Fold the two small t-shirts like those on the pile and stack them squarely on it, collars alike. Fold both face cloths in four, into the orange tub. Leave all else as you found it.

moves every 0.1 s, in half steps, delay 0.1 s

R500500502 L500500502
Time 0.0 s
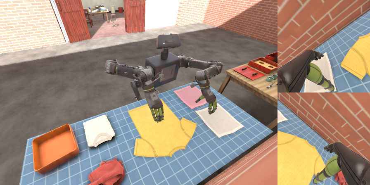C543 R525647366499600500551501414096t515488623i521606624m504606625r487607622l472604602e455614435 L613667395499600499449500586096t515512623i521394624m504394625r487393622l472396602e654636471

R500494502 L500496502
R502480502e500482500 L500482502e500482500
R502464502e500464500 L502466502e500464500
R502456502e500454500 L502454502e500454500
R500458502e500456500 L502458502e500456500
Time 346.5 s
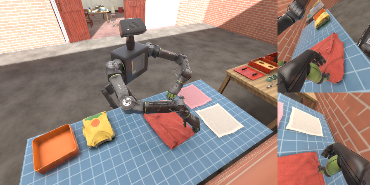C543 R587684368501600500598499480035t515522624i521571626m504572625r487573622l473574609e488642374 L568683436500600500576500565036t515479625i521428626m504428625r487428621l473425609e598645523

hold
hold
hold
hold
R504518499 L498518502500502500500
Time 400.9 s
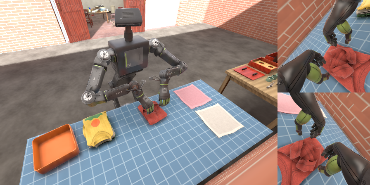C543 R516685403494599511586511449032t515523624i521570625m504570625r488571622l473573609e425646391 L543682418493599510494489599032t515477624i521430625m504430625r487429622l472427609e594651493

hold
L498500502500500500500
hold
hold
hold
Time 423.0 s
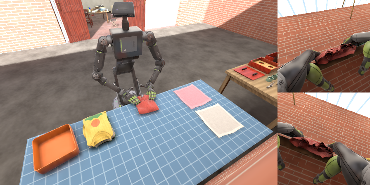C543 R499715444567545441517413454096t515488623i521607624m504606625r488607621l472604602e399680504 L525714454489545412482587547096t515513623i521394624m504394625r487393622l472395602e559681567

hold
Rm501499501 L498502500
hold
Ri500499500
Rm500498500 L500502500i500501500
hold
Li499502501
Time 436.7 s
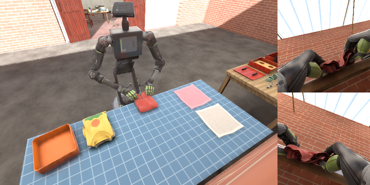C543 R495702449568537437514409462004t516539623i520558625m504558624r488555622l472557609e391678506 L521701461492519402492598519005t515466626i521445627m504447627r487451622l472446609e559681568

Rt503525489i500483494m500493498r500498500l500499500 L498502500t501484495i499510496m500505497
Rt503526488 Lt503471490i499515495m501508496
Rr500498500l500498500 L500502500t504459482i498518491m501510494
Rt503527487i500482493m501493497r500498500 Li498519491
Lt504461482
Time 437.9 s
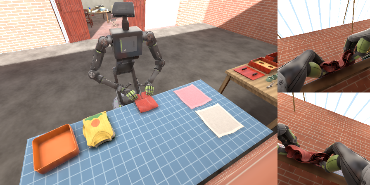C543 R495700449569540440517410459004t516538623i521558626m504557625r487552622l472554609e389677504 L521699460493523403491597523002t515464626i521446627m502448626r487453622l472451609e560681569

R505466491513492506500t502529487 L503470493519492507500
R505462491515492506500r500499500l500499500 L505466491519492507500
R506460489517494507500i498482492 L504462489520494509500
R508454485518498509500t502530486i498481492m501492497r500499500 L506458487522496509500
R509450482518498509500 L506454485524496510500
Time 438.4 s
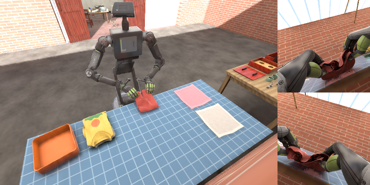C543 R497689446569553451525419448004t517538624i523557626m504557625r487552622l472553609e385673502 L522690457496541409482589541002t515464626i521446627m502448626r487453622l472451609e559681575

R509446480520498509500 L508452485524498510500
R511444478522500509500m500491496r500498500 L511448480524500512500
R511442478524502510500l501499500e500438425 L512444478524500512500
R509442482524500512500e502430425 L512442478526500512500
R506442485524500512500e503430435 L511444480528500512500
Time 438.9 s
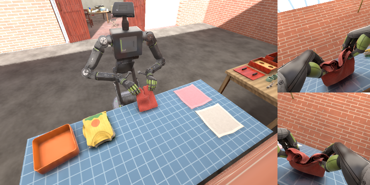C543 R499674440564567463532433433004t517538624i524557626m504556625r487550622l473552609e385660485 L524676452491559420472575559002t514464626i521446627m502448626r487453622l472451609e564678569

R506444487524500510500t502531485e507434444 L508444485530500511500
R504444489524500510500e510434450 L506444487530500511500
R505444491524500510500e511434454 L506444489529500513500
R503444493522500511500 L506444489527500514500
R503446495522500511500 L505444491526500512500
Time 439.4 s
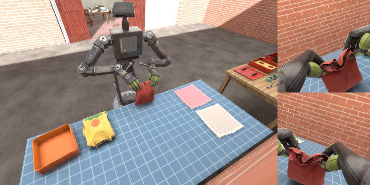C543 R500659438556580479538452421004t517537624i524556626m504556625r487550622l473552609e388642472 L526660449482577438464554576002t514464626i521446627m502448626r487453622l472451609e574667551

R502446498522500511500 L503442493526500512500
R502448500522500509500 L501442496526500510500
R501448506520500509500 L500444500524500510500
R498450511520500509500 L499444504522500511500
R496450513517498507500i496482493e508450485 L495444509522500511500
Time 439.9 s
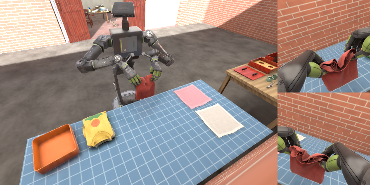C543 R500645438549587495541472413004t517537624i524556625m504556625r487550622l473552609e392629465 L526645449474586457460531586002t514464626i521446627m502448626r487453622l472451609e575656535

R494454513517498507500e510456488 L494446513520500509500
R492456515515500508500e511462490 L492448515517500507500
R494460515513500506500t503532485i498481492 L494452515517498507500
R496476513509500505500 L494470511
Rl500499500 L497488505504500501500
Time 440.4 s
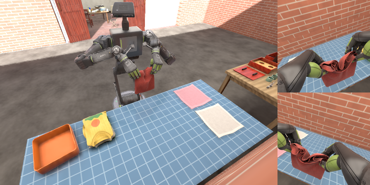C543 R499635442543590506542486411003t517536625i528554625m504556625r487550622l473552609e394620463 L524632453468590470458515590002t514464626i521446627m502448626r487453622l472451609e573646525

R499498504i492484493m501491496r501499499
L500500502
R500500502
hold
Ri492484493 L499500504
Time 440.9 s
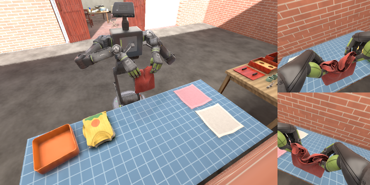C543 R499634442543590506542486411003t517537625i528554626m505556625r488550622l473551609e394620463 L524632453468590471458514590002t514464626i521446627m502448626r487453622l472451609e573646524

L499498504
hold
Ri495482492
hold
hold
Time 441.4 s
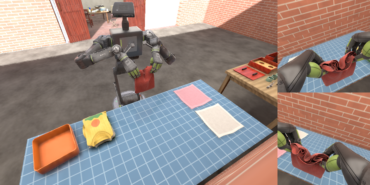C543 R499634442543590506542486411003t513537624i517556626m505555625r488550621l473551609e394620463 L524632453468590471458514590002t514464626i521446627m502448626r487453622l472451609e573646524

hold
R498500502502500500500
hold
hold
hold
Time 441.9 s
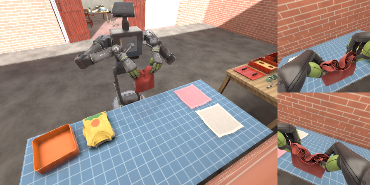C543 R499634442543590507543487410003t513537624i516556626m505555625r488550621l473551609e394620463 L524632453468590471458514590002t514464626i521446627m502448626r487453622l472451609e573646524

hold
hold
hold
hold
hold
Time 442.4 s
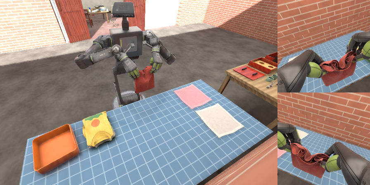C543 R499634442543590507543487410003t513537624i516556626m505555625r488550621l473551609e394620463 L524632453468590471458514590002t514464626i521446627m502448626r487453622l472451609e573646524

hold
hold
hold
hold
hold
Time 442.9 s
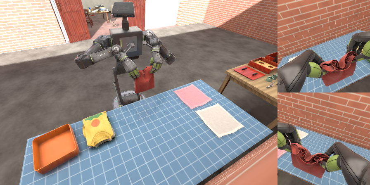C543 R499634442543590507543487410003t513537624i516556626m505555625r488550621l473551609e394620463 L524632453468590471458514590002t514464626i521446627m502448626r487453622l472451609e573646524

hold
hold
hold
hold
hold
hold
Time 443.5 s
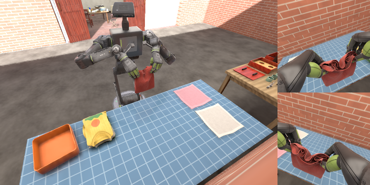C543 R499634442543590507543487410003t513537624i516556626m505555625r488550621l473551609e394620463 L524632453468590471458514590002t514464626i521446627m502448626r487453622l472451609e573646524

hold
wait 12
B502497501
B505490502
B507482503
R495502497500500500500 B510475503
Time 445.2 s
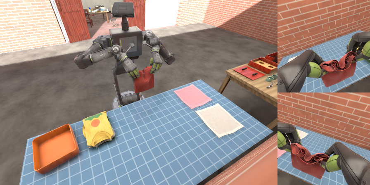C543 R497634439543590507543487411003t513537624i516556626m505555625r488550621l473551609e392620460 L522632450468590471458514590002t514464626i521446627m502448626r487453622l472451609e570646522

R494500499 B513468504
B516462506
B518456507
B521451508
B523446508
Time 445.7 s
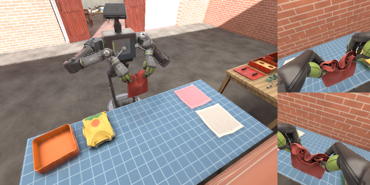C543 R482634424543590508545486412003t513537624i516556626m505555625r488550621l473551609e377619442 L507632436469590470456514589002t514464626i521446627m502448626r487453622l472451609e554646508

B524442509
R498502500 B525439509
B526438510
B527436510
B528435510
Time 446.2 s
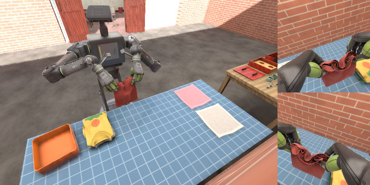C543 R460634400543590510548486413003t513537624i516556626m505555625r488550621l473551609e355620414 L485632413470590469453514587002t514464626i521446627m502448626r487453622l472451609e529646487

B528435510
B527436510
B525439510
L501500506 B524441510
B523445509
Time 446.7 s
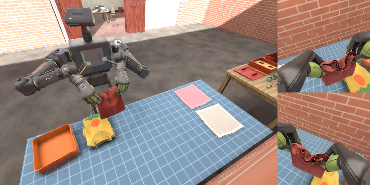C543 R439634374542590511551486415003t513537624i516556626m505555625r488550621l473551609e333620385 L463632388471590468449514585002t514464626i521446627m502448626r487453622l472451609e505646464

B521450507
B519455506
B517460506
B514467506
B511474504
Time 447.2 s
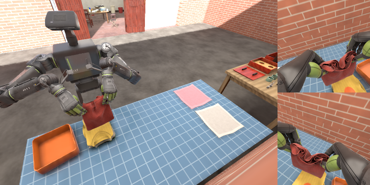C543 R425634356542590512554487417003t513537624i516556626m505555625r488550621l473551609e319620364 L449632370472590467447514584002t514464626i521446627m502448626r487453622l472451609e489646447

B508480503
B505488502
B502495501
hold
hold
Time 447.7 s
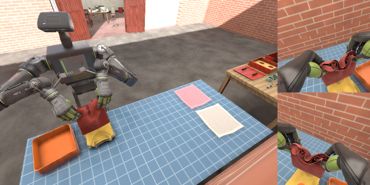C543 R422634352542590513554486417003t513537624i516556626m505555625r488550621l473551609e316620359 L446632366472590467447514583002t514464626i521446627m502448626r487453622l472451609e485646443

hold
hold
hold
hold
hold
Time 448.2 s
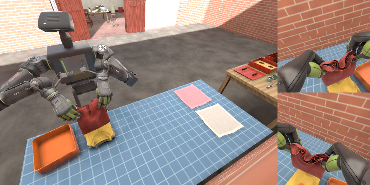C543 R422634352542590513554486417003t513537624i516556626m505555625r488550621l473551609e316620359 L446632366472590467447514583002t514464626i521446627m502448626r487453622l472451609e485646443

hold
hold
hold
hold
hold
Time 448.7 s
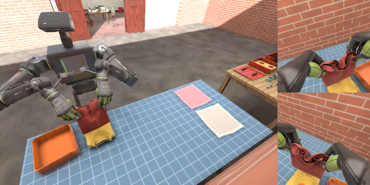C543 R422634352542590513554486417003t513537624i516556626m505555625r488550621l473551609e316620359 L446632366472590467447514583002t514464626i521446627m502448626r487453622l472451609e485646443

hold
hold
hold
hold
hold
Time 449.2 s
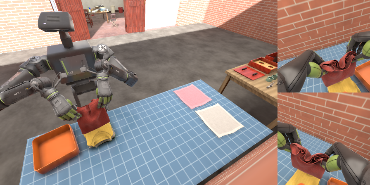C543 R422634352542590513554486417003t513537624i516556626m505555625r488550621l473551609e316620359 L446632366472590467447514583002t514464626i521446627m502448626r487453622l472451609e485646443

hold
hold
hold
hold
hold
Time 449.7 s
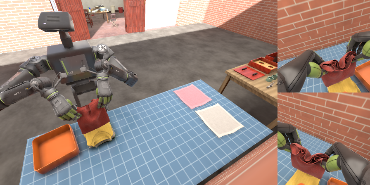C543 R422634352542590513554486417003t513537624i516556626m505555625r488550621l473551609e316620359 L446632366472590467447514583002t514464626i521446627m502448626r487453622l472451609e485646443

hold
R492500513500502500500 L494502513500502502500
R486500527502504502500 L490502526502504502500
R481502534504504501500 L487504533504504501500
R481504534504504501500 L486506535505504503500
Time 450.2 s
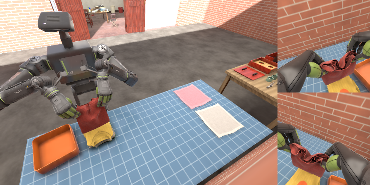C543 R420634356542590513552488416003t513537624i516556626m505555625r488550621l473551609e315619359 L444633370470590469448512585002t514464626i521446627m502448626r487453622l472451609e485646445

R480506536505506503500 L486508535505504503500
R478506538505506503500 L486510537505504503500e513496516
R478506540505504503500 L484510539505504503500e524486522
R478508540505504503500 L482510539507504505500e526480522
R476510540507502503500 L480512540507504505500e524478520
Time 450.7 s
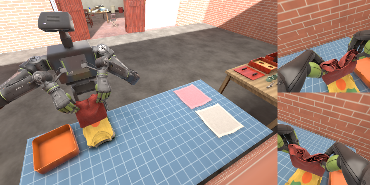C543 R414636366540590515548493413003t513537624i516556626m505555625r488550621l473551609e313619359 L440635380466590474451507587002t514464626i521446627m502448626r487453622l472451609e489645449

R476512540507502503500 L480514540507502503500e524478520
R478512538507500505500 L482516537507500503500e519480517
R480514538507500505500 L482516536507500505500e512490514
R480518536507500503500 L482518536507502505500e511492514
R481520534507500503500 L483520533509502503500e512486512
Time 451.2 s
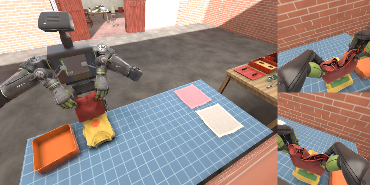C543 R408640376538590520548499412003t513537624i516556626m505555625r488550621l473551609e310620360 L434639390463590479452500588002t514464626i521446627m502448626r487453622l472451609e494641454

R483522531507500505500 L485520531509500503500e510492511
R487522529507500505500 L486518527507500503500e506502509
R488522524507500503500 L486520525505500503500
R489520522507500503500 L488518522505500503500
R492512513 L492510513
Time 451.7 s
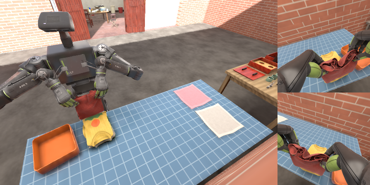C543 R404645383535590525547506412003t513537624i516556626m505555625r488550621l473551609e309622361 L431644397460590484452494587002t514464626i521446627m502448626r487453622l472451609e495641457

R497504507
hold
hold
hold
hold
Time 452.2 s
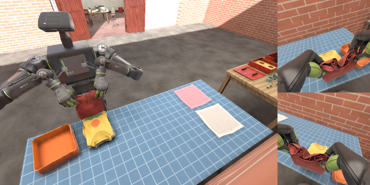C543 R404646384534590526548507412003t513537624i516556626m505555625r488550621l473551609e309622361 L430645397460590485452493587002t514464626i521446627m502448626r487453622l472451609e495641457

R499500504
hold
hold
hold
hold
